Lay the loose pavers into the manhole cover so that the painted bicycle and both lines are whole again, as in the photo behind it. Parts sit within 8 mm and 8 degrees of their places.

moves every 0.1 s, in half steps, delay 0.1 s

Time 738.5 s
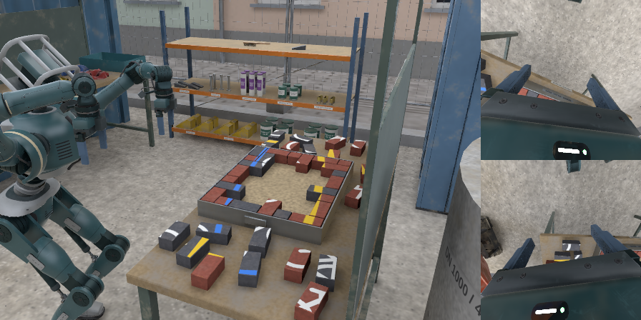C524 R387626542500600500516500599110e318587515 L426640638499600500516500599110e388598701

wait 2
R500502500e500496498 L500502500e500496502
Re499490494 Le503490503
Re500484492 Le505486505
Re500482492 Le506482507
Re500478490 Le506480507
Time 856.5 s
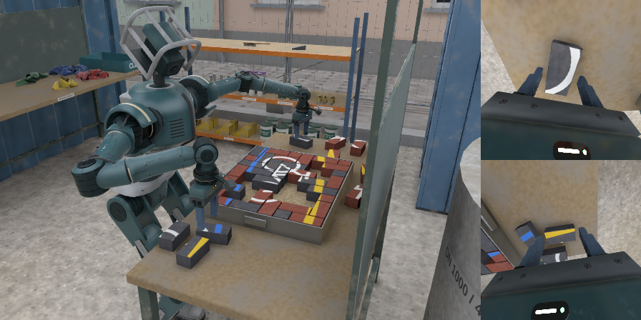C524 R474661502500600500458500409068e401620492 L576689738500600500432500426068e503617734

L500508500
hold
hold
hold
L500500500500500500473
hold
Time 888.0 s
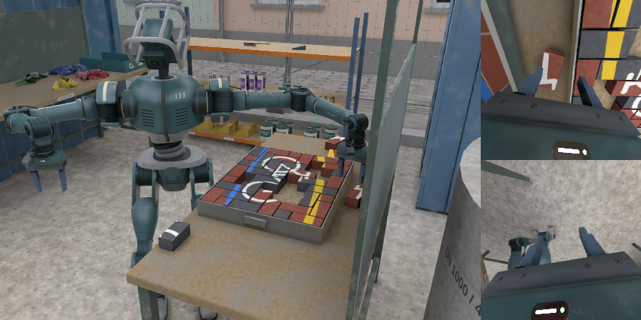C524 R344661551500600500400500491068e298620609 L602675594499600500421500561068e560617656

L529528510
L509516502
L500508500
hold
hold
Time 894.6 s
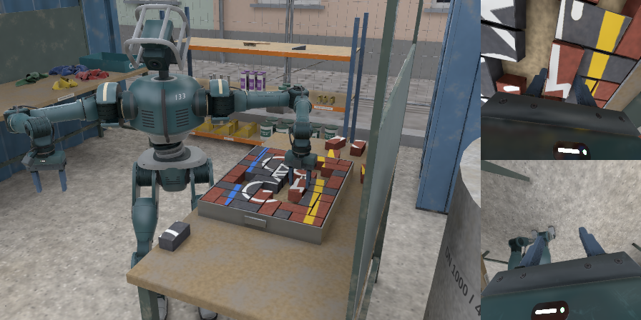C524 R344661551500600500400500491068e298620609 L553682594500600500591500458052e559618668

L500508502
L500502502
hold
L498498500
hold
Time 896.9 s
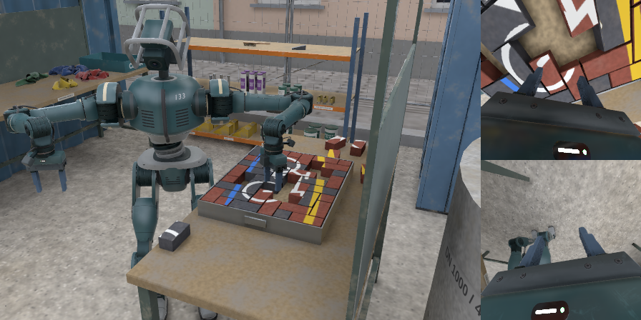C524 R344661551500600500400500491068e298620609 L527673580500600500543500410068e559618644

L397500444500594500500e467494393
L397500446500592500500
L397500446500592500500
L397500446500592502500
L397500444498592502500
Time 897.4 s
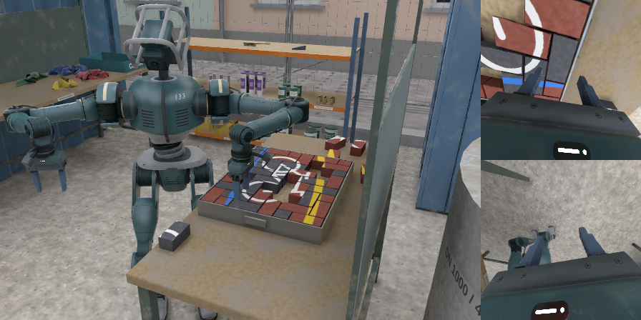C524 R344661551500600500400500491068e298620609 L497673563501600500452501412068e550616615

L397500444498594500500
L397500446498594500500e422494419
L397500446500592500500
L397500444498592500500
L395506444498592500500
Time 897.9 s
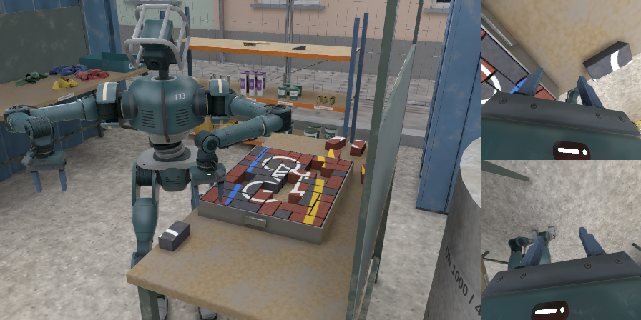C524 R344661551500600500400500491068e298619609 L472674550500600501404500471068e529616592

L397514444498586500500
L413528452498560500500
L437538465498532500500
L467532481498512500500
L490518492
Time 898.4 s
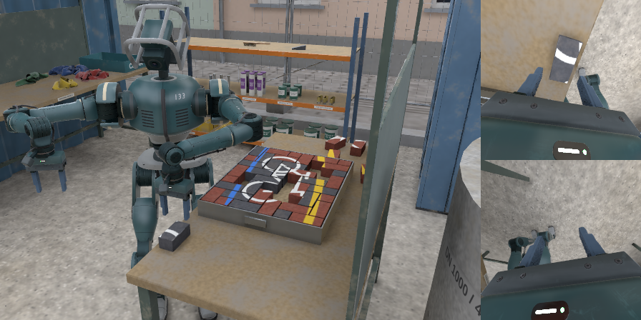C524 R344661551500600500400500491068e298620609 L446678536500600501408500539068e505619580

L502508498
L502504500500500500500
hold
hold
hold
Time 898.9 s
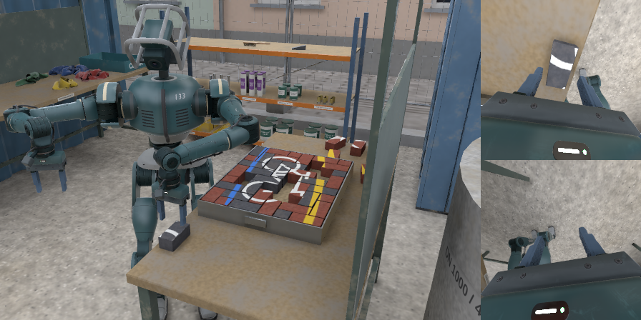C524 R344661551500600500400500491068e298620609 L444681535500600500409500542068e503621579

L504510501
L505522503500502500500
L505532503
L502532502
L500528500
L500522500
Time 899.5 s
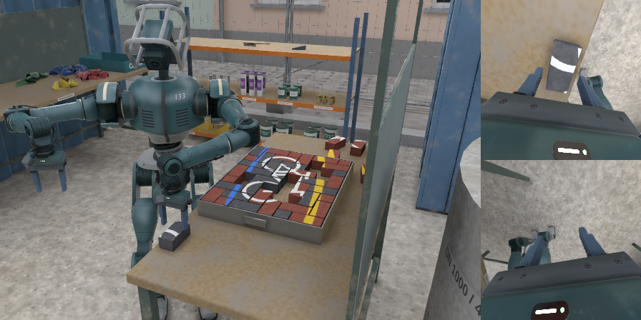C524 R344661551500600500400500491068e298620609 L445687535500600500410500543068e504623580

L500514500
L500508500
hold
hold
L500500500500502500473
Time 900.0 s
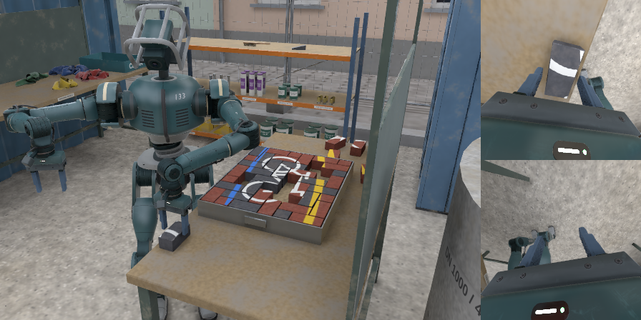C524 R344661551500600500400500491068e298620609 L445691535500600500410500543068e504625580

hold
hold
hold
hold
hold
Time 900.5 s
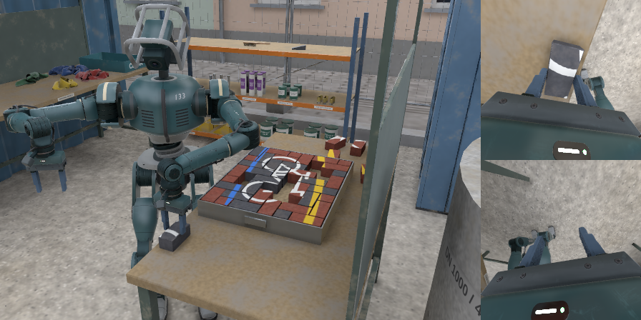C524 R344661551500600500400500491068e298620609 L444691535500600500410500543052e504625580

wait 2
L500466500
L502432502
L512398506
L530388514500506500500
L562406527500522500500
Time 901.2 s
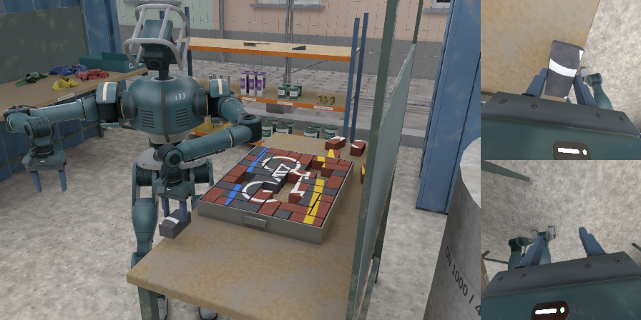C524 R344661551500600500400500491068e298620609 L446676536500600500410500544052e506619580

L591438541500540500500
L610470549500552500500
L614486550500558500500
L614496552500560500500
L615498554500560500500
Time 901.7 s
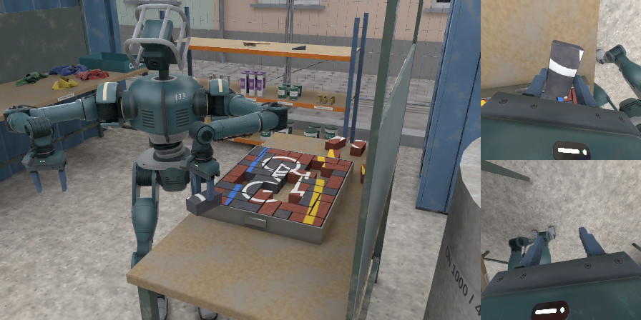C524 R344661551500600500400500491068e298620609 L472665547500600500435500576052e528613591

L615498554500560500500e584502589
L614496552502562500500e575498594
L616496551502562500500
L616498551500560498500
L614498552500560498500
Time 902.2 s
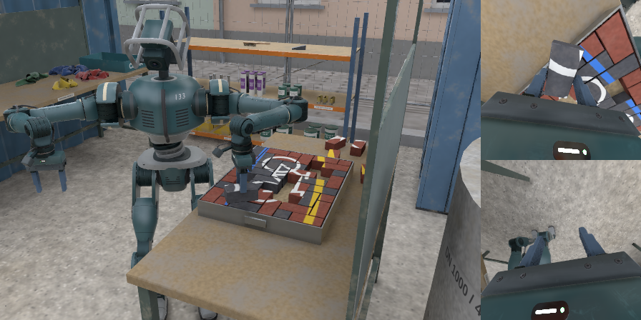C524 R344661551500600500400500491068e298620609 L502665561500600500486500599052e549614615

L613498552500560500500
L614502552500560500500
L612508550500554498500
L591518541500538498500
L566526530502522500500
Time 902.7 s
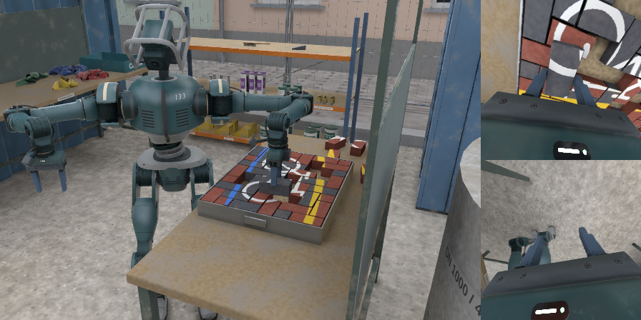C524 R344661551500600500400500491068e298620609 L529666574500600499533501594052e559617642

L535522517
L512512506
hold
L498498498
hold
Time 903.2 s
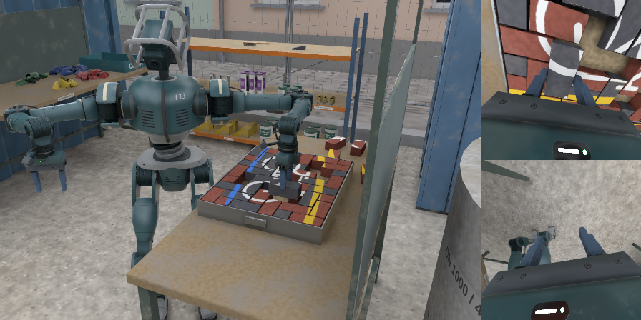C524 R344661551500600500400500491068e298620609 L538671578500600500542500591052e560618650

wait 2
L500506500
L502516502
L502520502
L502516502
L500518500
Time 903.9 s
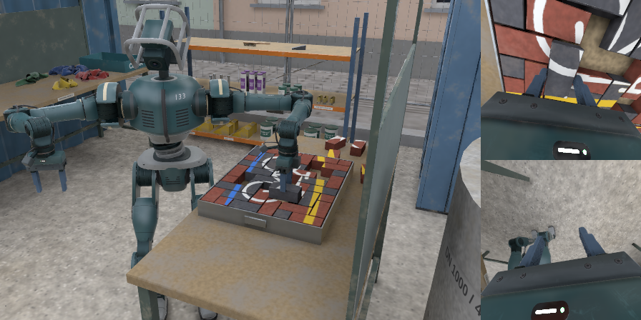C524 R344661551500600500400500491068e298620609 L539675578500600500542500591052e560618650

L500522500
L500526500
L500526500
L498522500
L498514500
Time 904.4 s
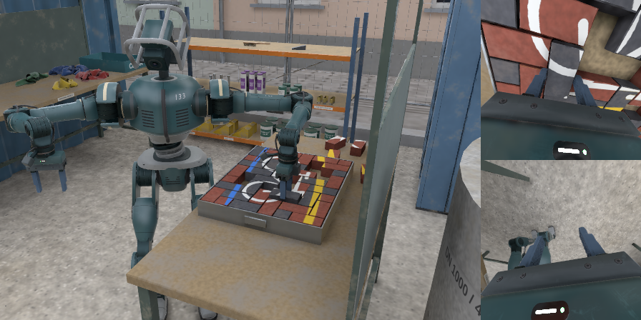C524 R344661551500600500400500491068e298620609 L539682578500600500542500591052e560619649

L500508500
hold
L500500502
hold
hold
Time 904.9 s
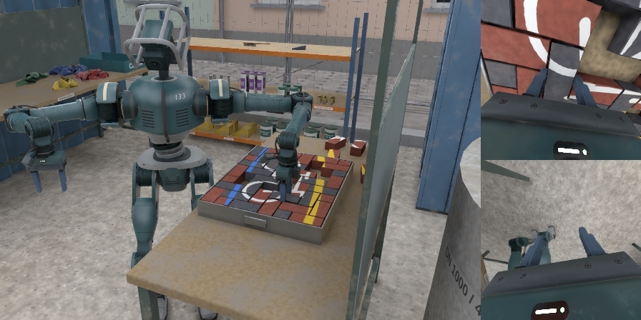C524 R344661551500600500400500491068e298620609 L539685578500600500542500591052e560619649

hold
hold
L498498500500502500516
hold
L500500500500500500500
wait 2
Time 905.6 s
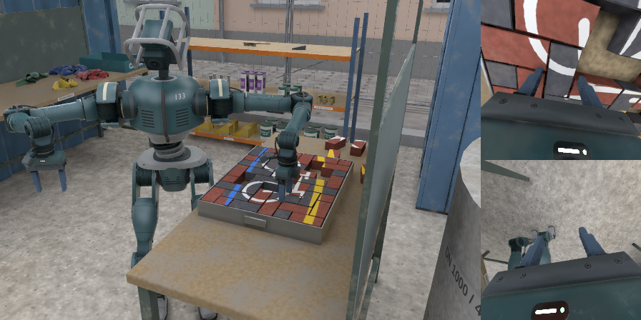C524 R344661551500600500400500491068e298620609 L539684578500600500542500591068e560619649

hold
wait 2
L500470502
L503438505500496500500
L516414515500488500500
L531408530500480500500
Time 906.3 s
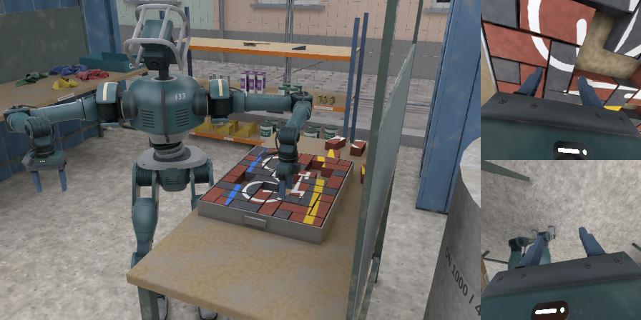C524 R344661551500600500400500491068e298620609 L539678578500600500541500591068e560619650

L552422550500476500500
L567446567500476500500
Re500500502 L577472577500476500500e490508582
L582488580500476500500
L582498582502474500500
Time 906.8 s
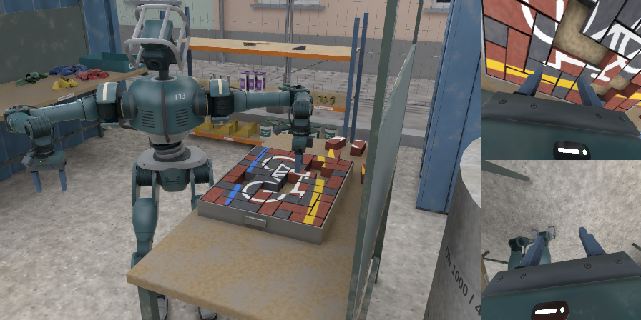C524 R344661551500600500400500491068e298619609 L553661592500600499522501598068e559618666

L580498580502476500500
L570500570502482500500
L555500553500490498500
L531502530500496498500
hold
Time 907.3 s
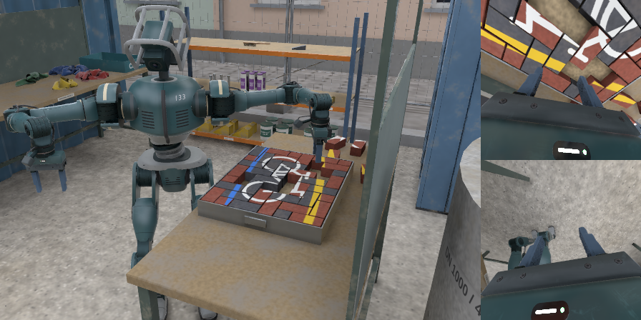C524 R344661551500600500400500491068e298620609 L572661611500600500504500600068e554618683

hold
hold
hold
hold
B495503500
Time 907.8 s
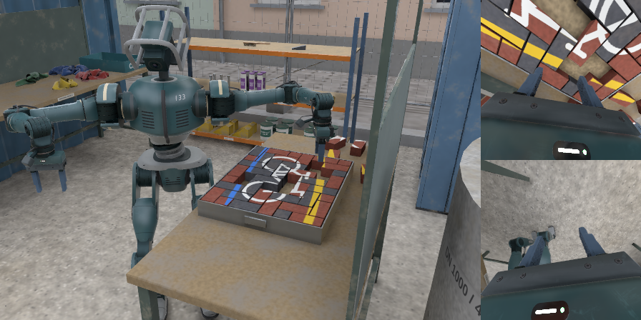C524 R344661551500600500400500491068e298620609 L573661613500600500504500600068e554618684

B486508500
B474515499
B465521499
B457526499
B450529499
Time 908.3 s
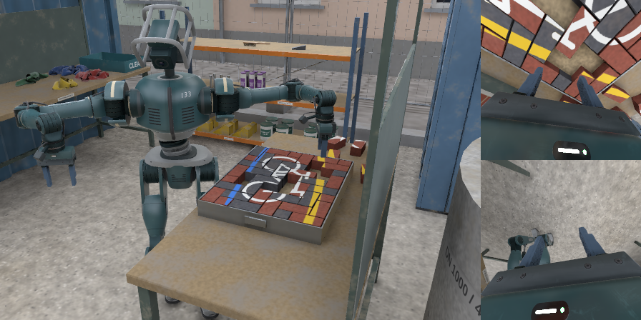C524 R350661563500600500400500491068e303620619 L579661625500600500504500600068e558618694

B446532499
B443534499
B443534498
B445532498
B449530499
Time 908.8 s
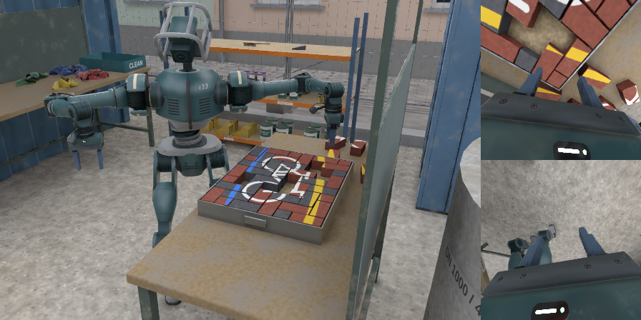C524 R364661595500600500400500491068e317620650 L593661655500600500505500600068e573618723

B454527499
B461523499
B470518499
B480512500
B490506500
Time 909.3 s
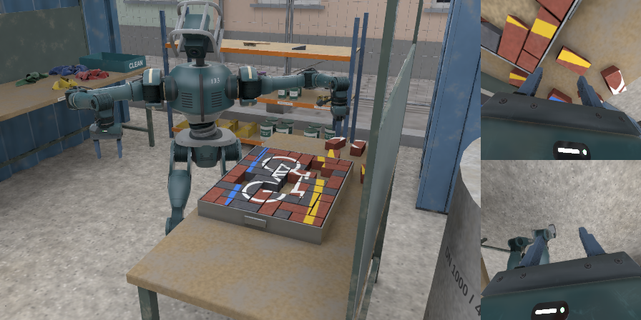C524 R374661617500600500400500492068e328620674 L604661677500600500505500600068e584618747

hold
hold
hold
hold
hold
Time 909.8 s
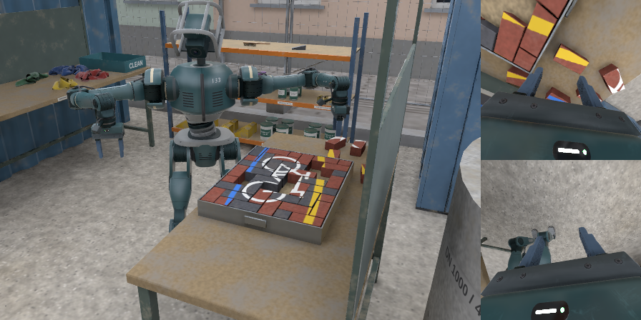C524 R375661618500600500400500492068e329620677 L604661678500600500505500600068e586618749

hold
L531504503500486500500
L565508508500468500500
L595518511500446500500
L607526512500426500500
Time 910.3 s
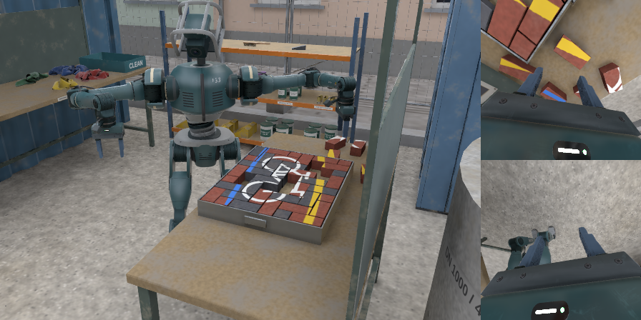C524 R375661618500600500400500492068e330620677 L613662679500600500489500599068e586617748

L614532513500416500500
L614538513500414500500
L612546513500414498500
L606552513502418498500
L587554511502436498500
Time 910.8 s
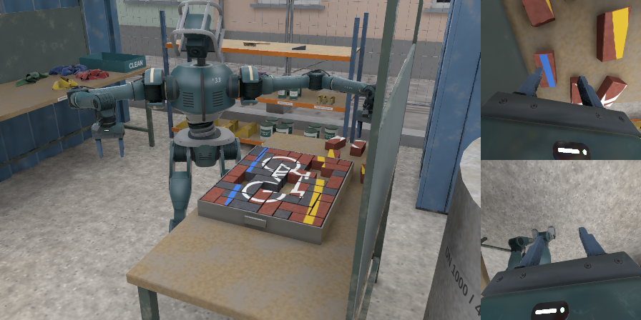C524 R375661618500600500400500492068e330620677 L643672682499600500424500565068e589617737

L561550506500458498500
L533534503500480498500
L513518501
L502508500
hold
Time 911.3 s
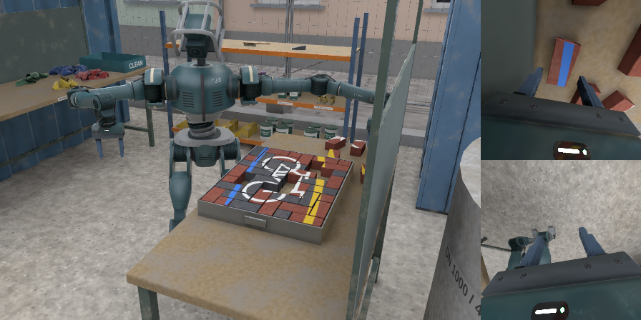C524 R375661618500600500400500492068e330620677 L654681684499600500409499542068e591619724

hold
hold
hold
L498510498500504500500
L497522497500508500500
L497532495
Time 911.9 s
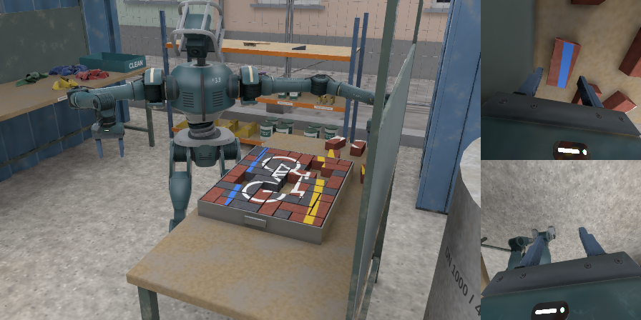C524 R375661618500600500400500492068e330620677 L654682683500600500410500543068e591619724

L499534496500504500500
L500528500
L500520500
L500514500
L500508500
